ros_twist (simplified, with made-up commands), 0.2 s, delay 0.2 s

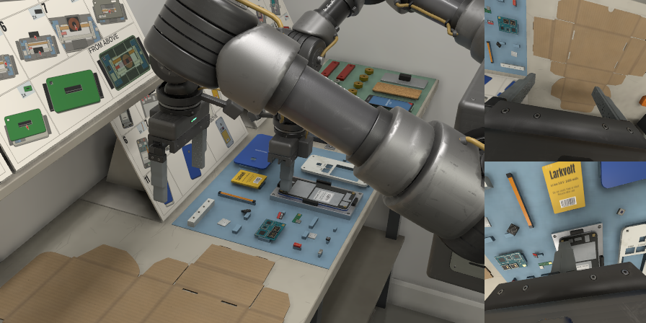R 489 -201 33, 0 0 -100, 4 -100 0, 0. L 537 147 215, 0 0 -100, 0 100 0, 110. Base. Camera 17 1048 823, 36 -79 -49, -90 -43 4

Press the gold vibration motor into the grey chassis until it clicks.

right_twist: {linear: {x: 0.001, y: 0.000, z: -0.016}, angular: {x: 0.00, y: 0.00, z: 0.00}}
right_gripper: {position: 0.000}
left_twist: {linear: {x: 0.000, y: 0.000, z: 0.000}, angular: {x: 0.00, y: 0.00, z: 0.00}}
left_gripper: {position: 0.110}
cmd_vel: {linear: {x: 0.000, y: 0.000}, angular: {z: 0.00}}
